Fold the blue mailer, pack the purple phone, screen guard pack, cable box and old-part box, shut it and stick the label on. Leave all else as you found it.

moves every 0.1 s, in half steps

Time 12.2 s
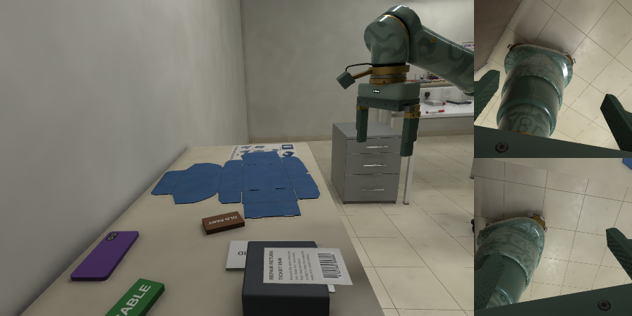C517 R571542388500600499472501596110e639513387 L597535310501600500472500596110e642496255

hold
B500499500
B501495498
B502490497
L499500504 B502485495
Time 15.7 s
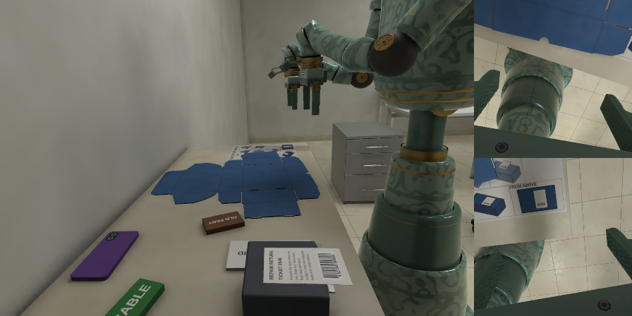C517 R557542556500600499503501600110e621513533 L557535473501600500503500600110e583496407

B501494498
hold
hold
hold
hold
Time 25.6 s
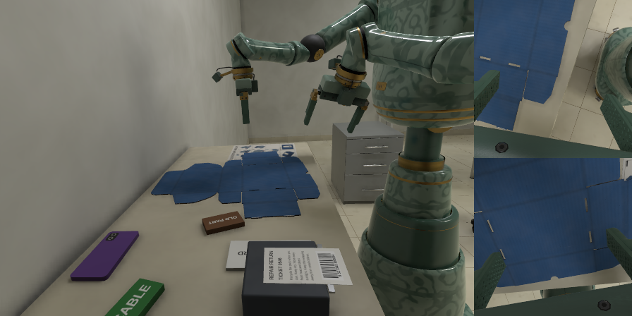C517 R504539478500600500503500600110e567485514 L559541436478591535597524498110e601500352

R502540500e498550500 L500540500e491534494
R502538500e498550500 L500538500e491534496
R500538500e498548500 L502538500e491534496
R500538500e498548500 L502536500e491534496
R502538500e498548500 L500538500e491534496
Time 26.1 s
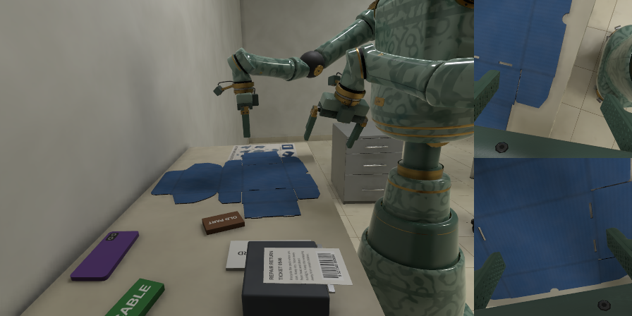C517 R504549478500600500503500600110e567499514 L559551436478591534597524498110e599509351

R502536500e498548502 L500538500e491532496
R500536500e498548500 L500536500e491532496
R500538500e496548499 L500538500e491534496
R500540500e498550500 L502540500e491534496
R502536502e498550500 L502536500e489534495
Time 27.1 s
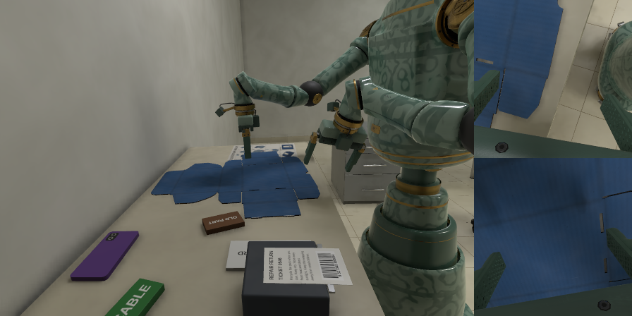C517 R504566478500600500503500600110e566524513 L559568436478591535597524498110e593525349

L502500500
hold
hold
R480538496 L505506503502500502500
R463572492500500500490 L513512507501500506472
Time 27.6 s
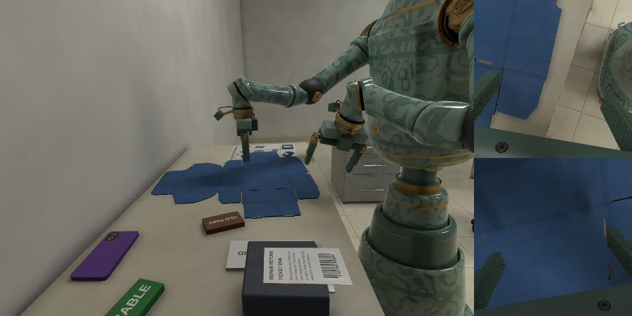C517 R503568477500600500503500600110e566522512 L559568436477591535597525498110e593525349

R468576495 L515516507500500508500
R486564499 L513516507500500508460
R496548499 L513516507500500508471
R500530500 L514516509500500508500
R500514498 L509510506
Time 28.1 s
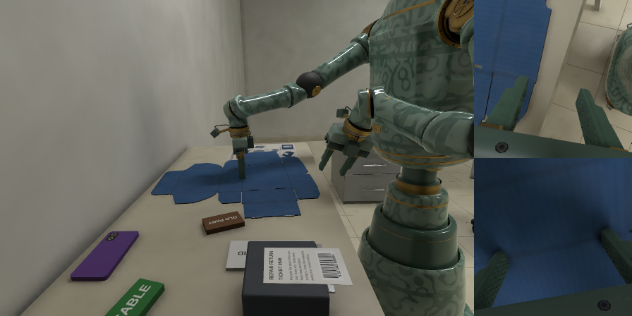C517 R498583477500600500503500600100e563516507 L563573438471589535595532498053e598529350

R502510498500500500500
hold
L500500500500500500471
hold
hold
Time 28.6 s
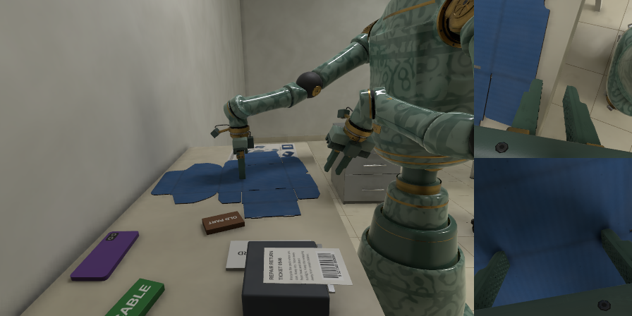C517 R498583477500600500503500600100e563516507 L563573439470589535594533498024e598530350

hold
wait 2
L519516508500500510500
R504512499 L538532515501500521488
R521512499 L549538519502500525500
R537510498 L547534519501500525476
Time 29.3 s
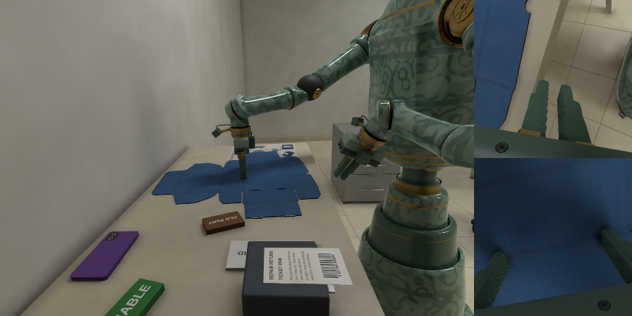C517 R500583476499600500503500600100e564518508 L571579442458583536589546498000e607535351

R549510501500500498500 L530520513
R551510503 L511506505501500506500
R549510503
R549510501 L500502500
R551510501500500498500
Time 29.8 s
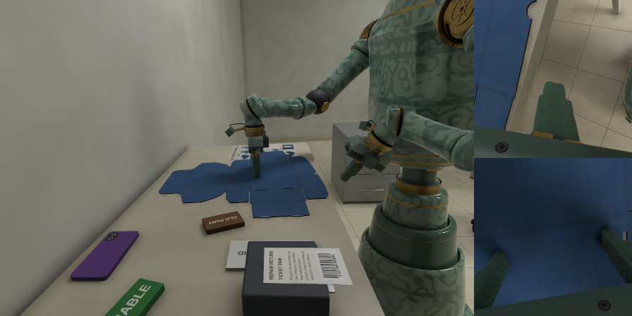C517 R512583476499600500502500600100e573532514 L574581443454581536586550498000e611537352

R551510501e531536517
R549510501
R547510500
R533508501
hold
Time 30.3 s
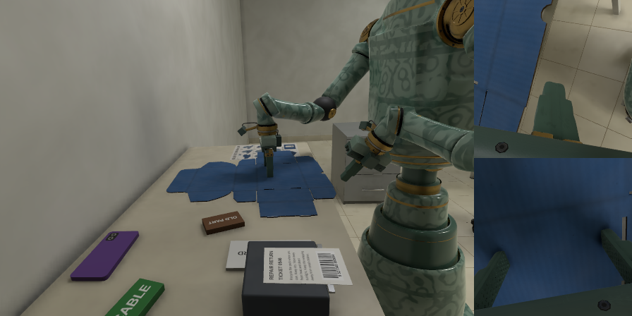C517 R521583476499600500502500600100e580540518 L574581443454581536586550498000e611537352

R506508501
hold
L500502502
R504510501 L489518514500504500500
R504512501 L478536524500506500500
L471538526
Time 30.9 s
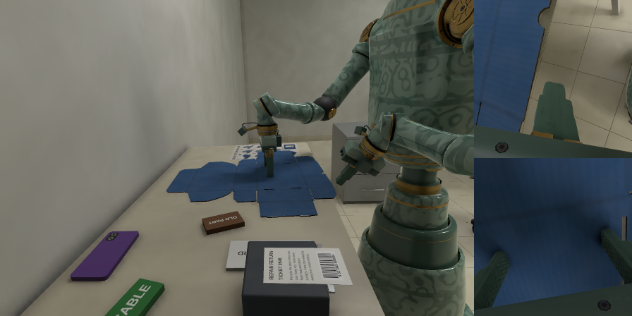C517 R521583476499600500502500600100e580540517 L571586446455581537586550496000e610539355

L470528522500504500500
L475508513
L479490503
L484474500
L485464501
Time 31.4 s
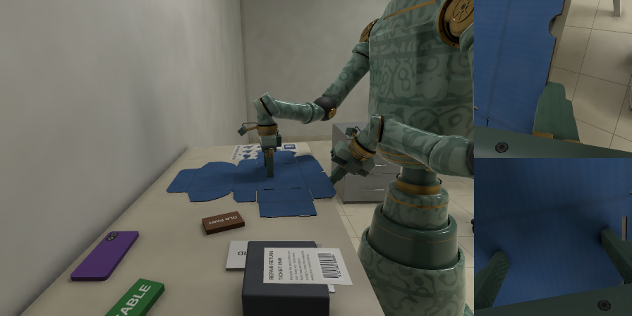C517 R521583476499600500502500600100e580540517 L566585449456581537586550494000e605540357

L474454506
L462446514
L450448520500498498500
L446456523501498496500
L440470521500500492500
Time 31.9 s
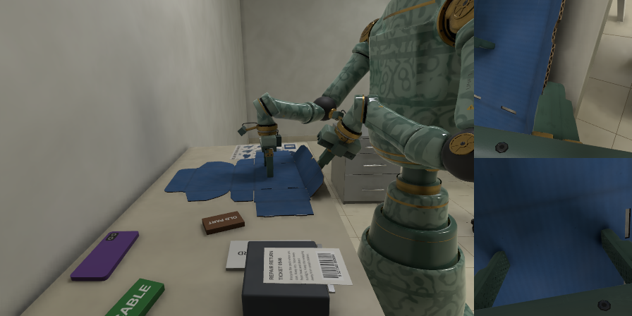C517 R521583476499600500502500600100e580540517 L556573452458583537588547494000e597539361

L437482516499500485500
L434498510498500481500
L435510506499500479500
L444522504499500479500
L457524500500498482500
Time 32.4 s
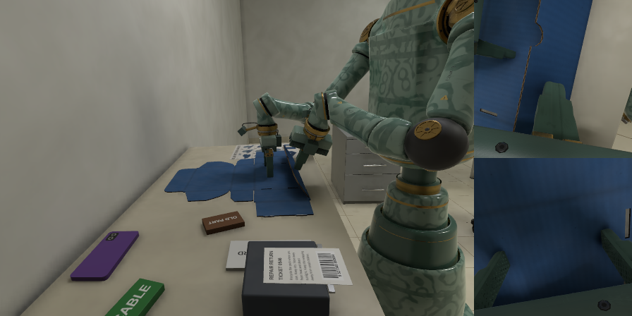C517 R521583476499600500503500600100e580540517 L541575454474589537595530493000e584535368

L476516499500498490500
hold
L494504499
hold
hold
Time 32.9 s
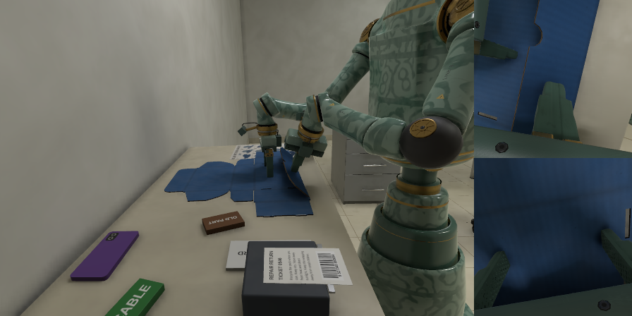C517 R521583476499600500503500600100e580540517 L539576455477590537596528494000e582534369

hold
L514490458497500505500
L533482419495500511500
L547496400491496514500
L547516402486494515500
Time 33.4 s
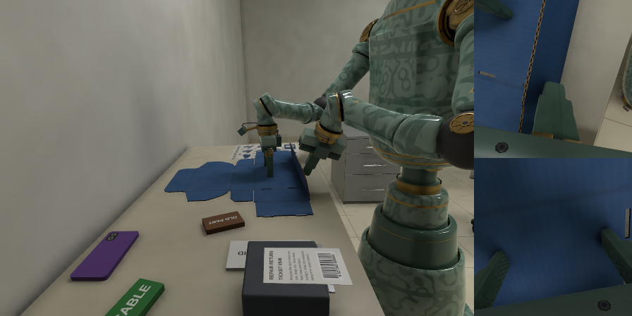C517 R521583476499600500503500600100e580540517 L547574439469589532593535494000e590531356

L531534409485494513500
L509542422486494509500
L483530457491496502500
L462512494497500495510
L460498515498500489506
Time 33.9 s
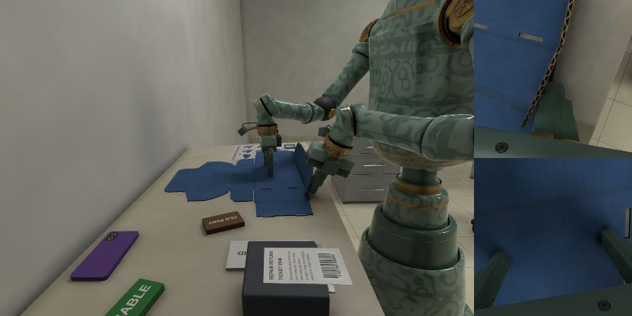C517 R521583476499600500503500600100e580540517 L544581427465591524593537493006e597527348

L472490524497500485524
L492482537498500483500
L507478549498500481540
L513480558499500477529
L512486566500500471514
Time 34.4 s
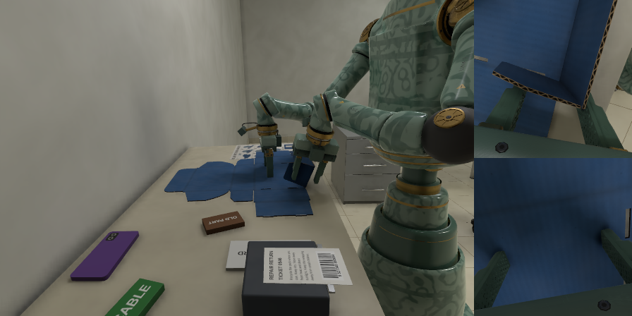C517 R521583476499600500503500600100e580540517 L544577438482596522598519493058e585529359

L506492571499500467500
R506508501 L499496566497500467460
R504494501 L497498540497500477460
R504480501 L498498516500500490460
R502478500 L502498500500500498491
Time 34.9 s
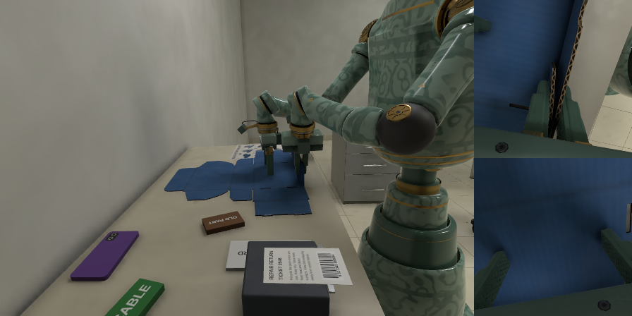C517 R521581476500600500502500600100e580540517 L544576449502598521600499493009e573528373

L502500498500500500495
hold
L500500500500500500495
hold
L502500500
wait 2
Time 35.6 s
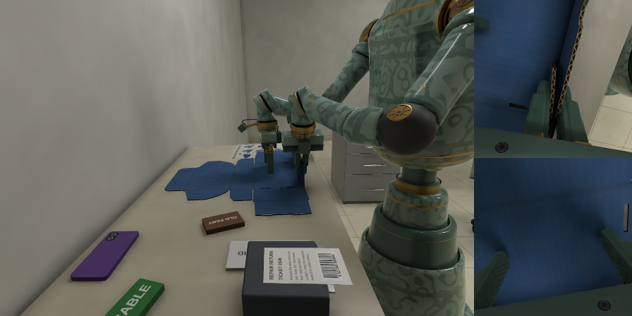C517 R521580476500600500502500600100e580540517 L544576449502598521600500494009e573528373

hold
hold
Re487490520
R500498498e473480539
Re467472546
Re467468544
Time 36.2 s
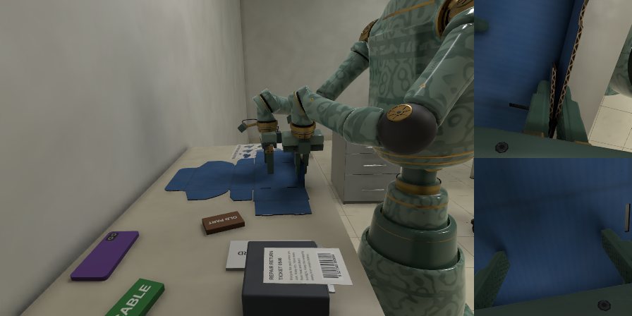C517 R521580476500600501502499600100e576536523 L544576449502598521600500494009e573529373

Re468464540
R502498500e470464534
Re481478520
hold
hold
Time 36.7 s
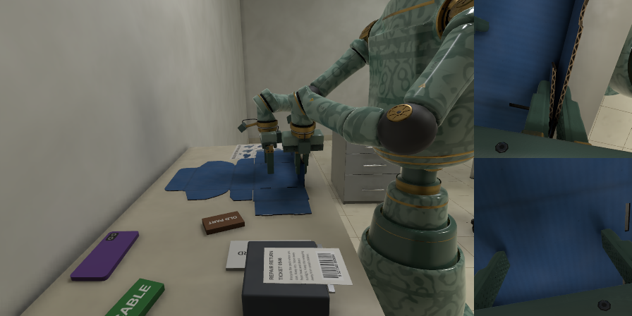C517 R522580476500600501503499600100e570530530 L544576449502598521600500494009e573529373

R488488524489506502500 L516500500
R478476550479510501500 L531500499
R470474569473508502500 L527498500
R465476574473504502500
R464478578475500501500
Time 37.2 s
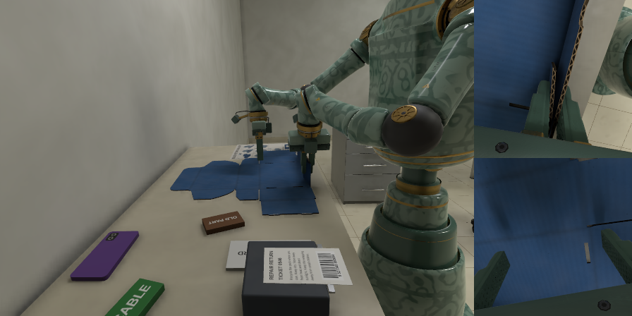C517 R515575489498599483508517598100e573529543 L548576449501598521600500494009e575529371

R466480578477500501500 L500498500502502500500
R469486581475500502500 L501486496508500500500
R475490576475500502500 L501474494515500499500
R484494535485500503500 L500468492519500498500
R492498488 L500470492519500498500
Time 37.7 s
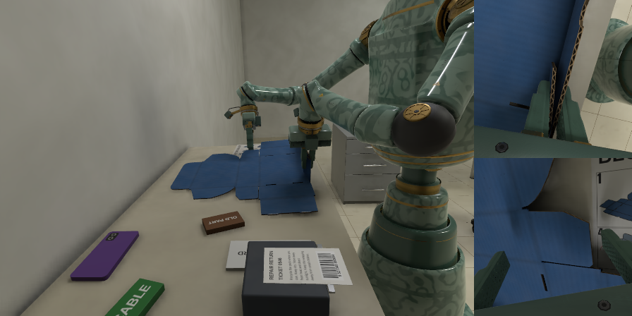C517 R508571507497593463507537593100e576528555 L548571448502595531600500493009e577528366

R498500465500500500500 L499482494513500499500
R498500465 L500494498504500499500
R498496475 L501506504496500499500
R500492482 L501516506492500500500
R502490482 L500520508489500502500
